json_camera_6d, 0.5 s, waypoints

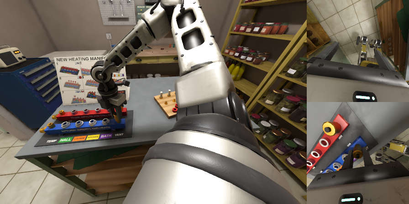R -168 63 469, 0 79 62, 91 25 -32, 27. L -359 206 -85, 0 78 62, 47 -55 69, 110. Base. Head -62 38. Camera 427, 0 -78 -62
{"right": {"position": [-0.168, 0.063, 0.469], "rotation": [0.406, -0.565, 0.718, 0.914, 0.249, -0.320], "gripper": 0.027}, "left": {"position": [-0.359, 0.206, -0.085], "rotation": [-0.883, -0.292, 0.368, 0.470, -0.547, 0.692], "gripper": 0.110}, "base": [0.000, 0.000, 0.000], "head": [-1.081, 0.669]}

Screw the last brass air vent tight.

{"right": {"position": [-0.169, 0.063, 0.472], "rotation": [-0.127, -0.614, 0.779, 0.992, -0.077, 0.100], "gripper": 0.044}, "left": {"position": [-0.359, 0.205, -0.084], "rotation": [-0.883, -0.291, 0.369, 0.470, -0.547, 0.693], "gripper": 0.110}, "base": [0.000, 0.000, 0.000], "head": [-1.081, 0.669]}
